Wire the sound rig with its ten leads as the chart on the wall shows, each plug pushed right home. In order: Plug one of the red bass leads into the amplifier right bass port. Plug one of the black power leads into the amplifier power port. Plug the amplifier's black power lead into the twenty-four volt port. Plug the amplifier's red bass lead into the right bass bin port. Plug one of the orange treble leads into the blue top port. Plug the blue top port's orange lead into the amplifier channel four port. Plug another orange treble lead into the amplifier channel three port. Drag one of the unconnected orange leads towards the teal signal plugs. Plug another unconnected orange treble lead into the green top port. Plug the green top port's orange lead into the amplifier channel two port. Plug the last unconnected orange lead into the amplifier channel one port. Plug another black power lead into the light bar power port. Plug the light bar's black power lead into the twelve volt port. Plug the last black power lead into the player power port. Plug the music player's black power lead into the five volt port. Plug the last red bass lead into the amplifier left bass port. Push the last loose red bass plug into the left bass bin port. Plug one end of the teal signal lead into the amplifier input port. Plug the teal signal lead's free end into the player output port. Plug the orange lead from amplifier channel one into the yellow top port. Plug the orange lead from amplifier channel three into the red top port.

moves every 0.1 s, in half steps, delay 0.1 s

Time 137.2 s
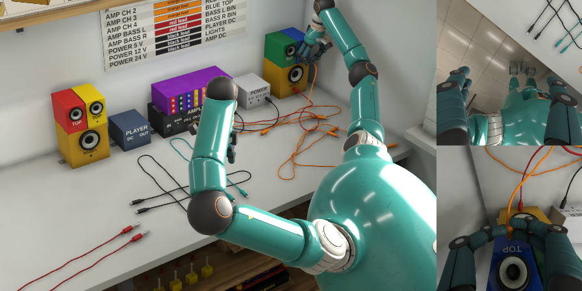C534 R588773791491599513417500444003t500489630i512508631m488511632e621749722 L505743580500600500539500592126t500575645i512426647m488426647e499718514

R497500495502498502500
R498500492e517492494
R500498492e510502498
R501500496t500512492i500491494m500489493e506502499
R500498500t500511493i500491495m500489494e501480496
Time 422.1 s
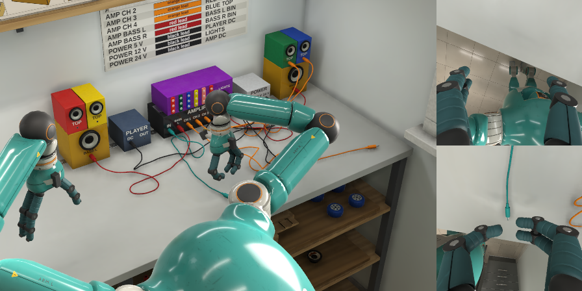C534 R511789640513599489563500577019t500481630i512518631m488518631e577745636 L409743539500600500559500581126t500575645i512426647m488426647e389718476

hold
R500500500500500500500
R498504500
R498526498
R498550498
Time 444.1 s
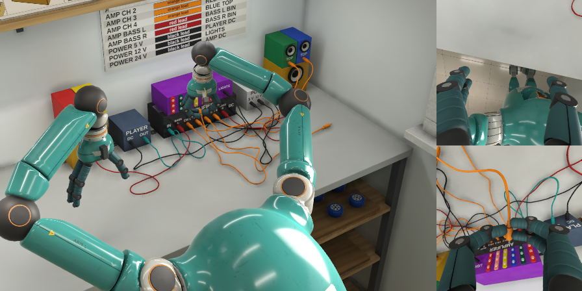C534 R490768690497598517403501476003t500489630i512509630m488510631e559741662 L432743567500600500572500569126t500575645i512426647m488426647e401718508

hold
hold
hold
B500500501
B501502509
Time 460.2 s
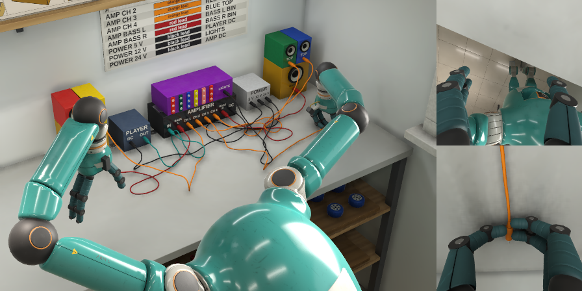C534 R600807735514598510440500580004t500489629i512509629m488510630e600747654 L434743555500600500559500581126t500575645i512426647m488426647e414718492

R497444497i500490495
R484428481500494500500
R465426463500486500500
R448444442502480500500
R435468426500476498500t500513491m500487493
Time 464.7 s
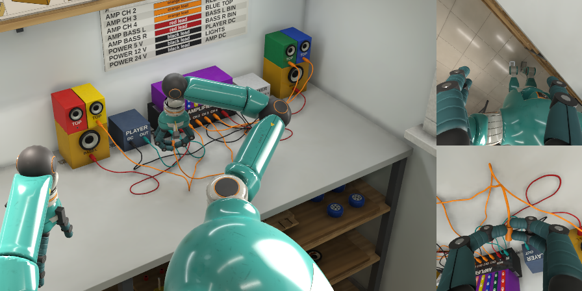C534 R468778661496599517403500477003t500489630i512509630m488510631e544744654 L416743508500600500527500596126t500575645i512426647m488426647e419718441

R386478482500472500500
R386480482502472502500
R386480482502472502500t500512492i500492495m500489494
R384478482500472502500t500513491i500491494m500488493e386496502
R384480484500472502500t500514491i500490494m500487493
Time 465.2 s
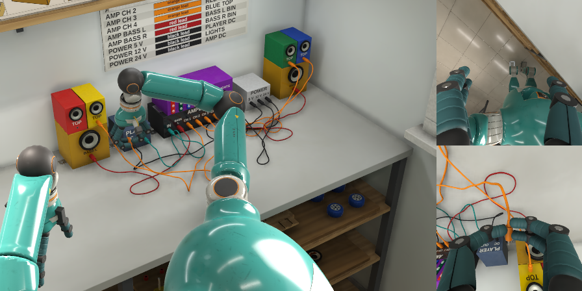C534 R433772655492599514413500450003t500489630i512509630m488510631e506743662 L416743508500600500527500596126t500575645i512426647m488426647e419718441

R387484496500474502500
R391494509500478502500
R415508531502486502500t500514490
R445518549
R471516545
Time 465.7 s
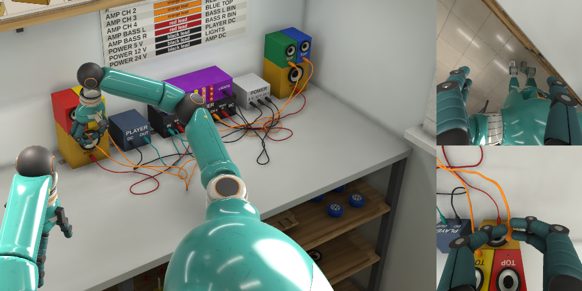C534 R408772660490599513423500437003t500489630i512509630m488510631e483744657 L416743508500600500527500596126t500575645i512426647m488426647e419718441

R486510528500500502500
R493504514t500513491
Rt500510494i500493496m500490495
hold
hold
hold
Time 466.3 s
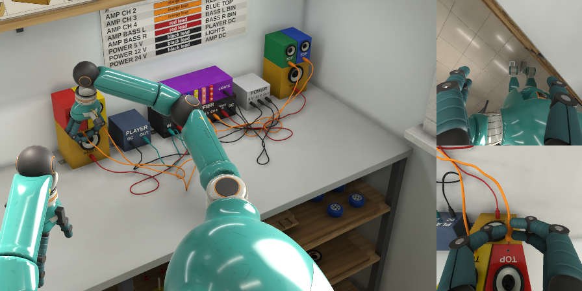C534 R405773663489598513423500437003t500489630i512509630m488510631e482744657 L416743508500600500527500596126t500575645i512426647m488426647e419718441

hold
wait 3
R500500502498500498500
R497498507495502497500
R493498508495502497500
R492498508493500495500
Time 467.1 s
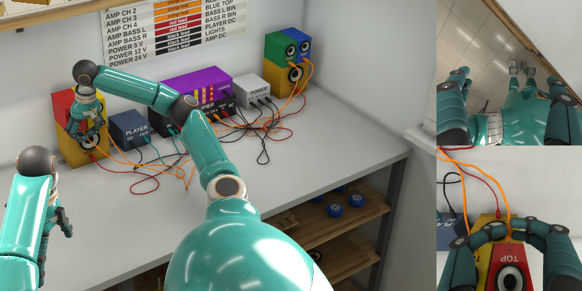C534 R405773664490599511422500437003t500489630i512509630m488510631e481744657 L416743508500600500527500596126t500575645i512426647m488426647e419718441

R492498510493500495500
R492496510495502495500
R492496512495502497500
R492498510493502497500
R494498510495502497500
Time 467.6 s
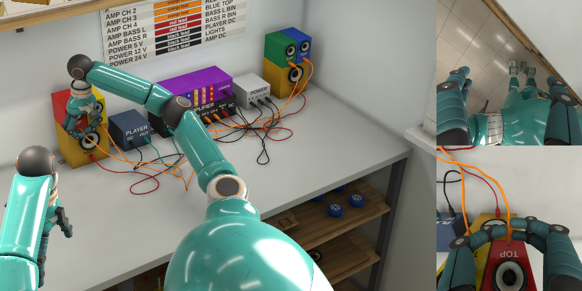C534 R403772667495600504421499438003t500489630i512509630m488510631e474744654 L416743508500600500527500596126t500575645i512426647m488426647e419718441

R493502508497500497500
R495506507
R495504507t500511493i500492496m500489494
R493500508i500493496
R495498507
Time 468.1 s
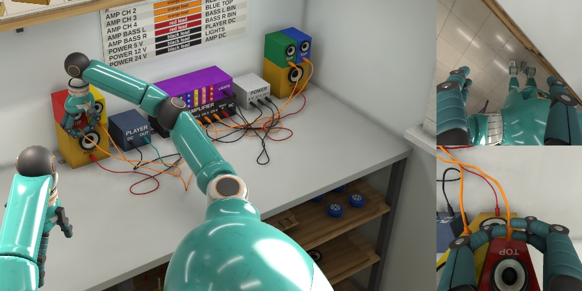C534 R402773669497600503421499438003t500489630i512509630m488510631e471744652 L416743507500600500527500596126t500575645i512426647m488426647e419718441

Rt500512492i500491495m500488494
Rt500514491i500490494m500487493
Rt500515490i500489494m500486492
hold
R497500505
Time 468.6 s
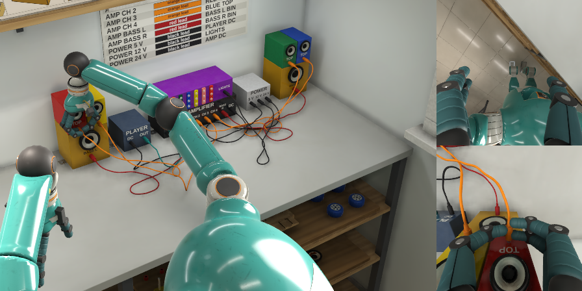C534 R402773669496600503421499438003t500489630i512509631m488510632e471743652 L416743508500600500527500596126t500575645i512426647m488426647e419718441

R496500509
R494500510
R492500512503500503500
R493500514
R491500516503502503500
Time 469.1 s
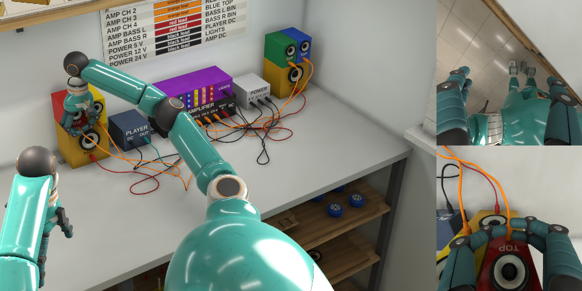C534 R401773670496600504421499438003t500489630i512508631m488510632e470743652 L416743507500600500527500596126t500575645i512426647m488426647e419718441

R489502517
R491502514504500501500
R492502518505500503500
R490502521
R490502521503502503500
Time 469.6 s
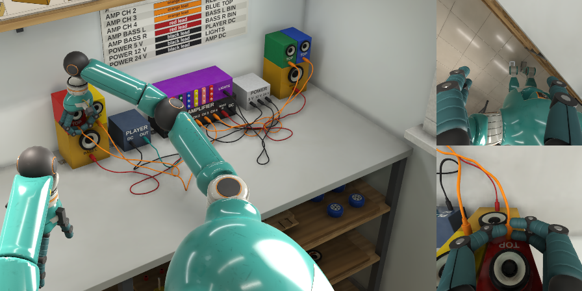C534 R400772671494600506422499438003t500489631i512509631m488510632e470743651 L416743507500600500527500596126t500575645i512426647m488426647e419718441

R497504505500500500500
R499502504
hold
hold
hold
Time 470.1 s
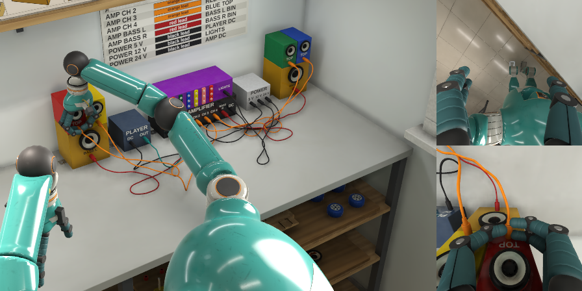C534 R400772671495600506422499438003t500489631i512509631m488510632e470743652 L416743507500600500527500596126t500575645i512426647m488426647e419718441

hold
R496502509500502502500
R496502511
R494502511
hold
hold
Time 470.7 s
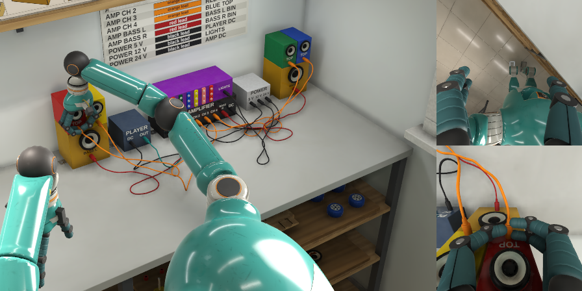C534 R400772671494600506421499438003t500489631i512509631m488510632e470744651 L416743507500600500527500596126t500575645i512426647m488426647e419718441

R499502506t500512492i500491495m500489494
R502502502t500504497i500497498m500496498
Rt500499500i500501500m500501500
R502502502t500498500i500502500m500502500
Rt500496500i500503500m500503500
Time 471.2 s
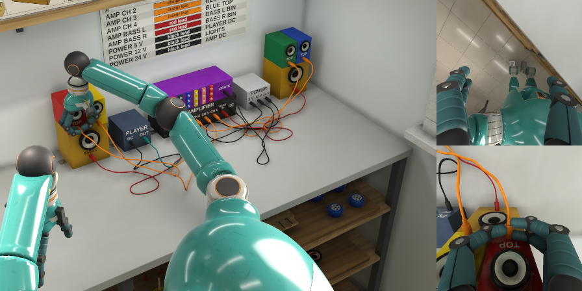C534 R400772671494600506421499439006t500487631i512510631m488511632e471744652 L416743508500600500527500596126t500575645i512426647m488426647e419718441

Rt500495500i500504500m500504500
Rt500495499i500507500m500507499
hold
Rt500499499i500503500m500503499
Rm500500499
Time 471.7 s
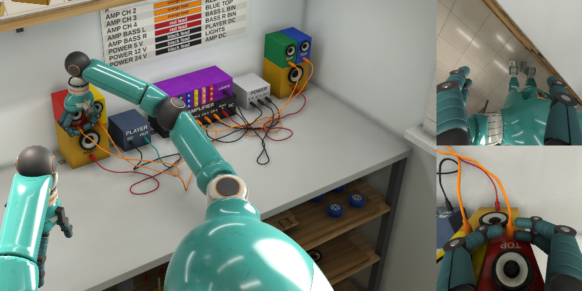C534 R400773671494600506421499439017t500482629i512517631m488517631e471744652 L416743508500600500527500596126t500575645i512426647m488426647e419718441

Rm500499500
Rm500499500
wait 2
R504474491
R514450479502500500500i500501500m500501500
R531450454505500503500e535478511
R546464431509500504500t500498500i500503500m500503500e560476522
R540480411509500504500t500489500i500511500m500510500e549480516
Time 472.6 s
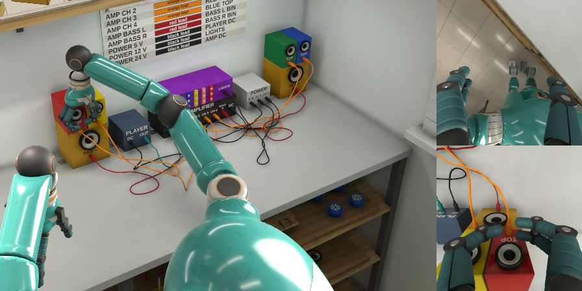C534 R405764664492599509421499439018t500482629i512517631m488517631e478739654 L416743507500600500527500596126t500575645i512426647m488426647e419718441

R517490398507500505500t500483503i500518505m500518505e519482502
R478496400t500482508i500518508m500518508e480476482
R444498410e445474463
R424500416e428474450
R421500419e422480443
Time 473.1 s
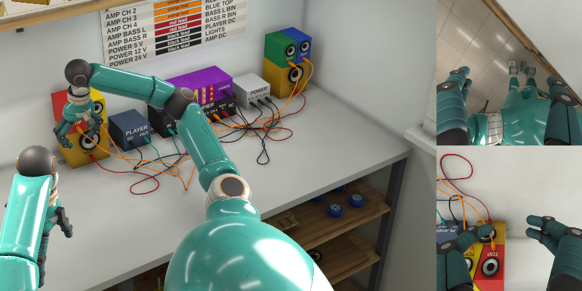C534 R403761642489598514421500439056t500463636i512536638m488536638e476734651 L416743508500600500527500596126t500575645i512426647m488426647e419718441

R431500427e431486446
R444500443
R461500461
R476500476
R489500488
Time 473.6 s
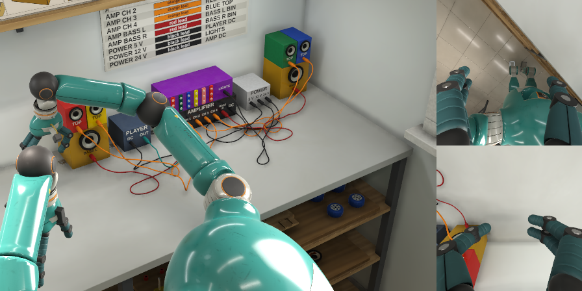C534 R386762624490599513421500439059t500461638i512538639m488538639e458731637 L416743508500600500527500596126t500575645i512426647m488426647e419718441

hold
hold
hold
hold
hold
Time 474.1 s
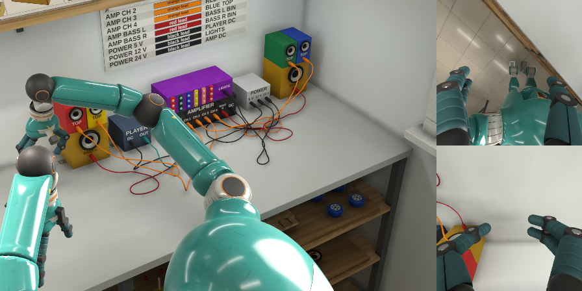C534 R385761623489599513421500439059t500461638i512538639m488538639e458731636 L416743508500600500527500596126t500575645i512426647m488426647e419718441

hold
hold
hold
hold
hold
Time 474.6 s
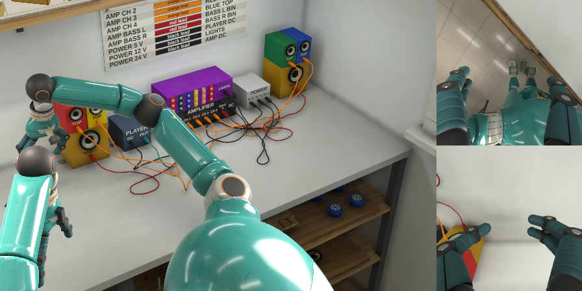C534 R385761623489599513421500439059t500461638i512538639m488538639e458731636 L416743508500600500527500596126t500575645i512426647m488426647e419718441

done
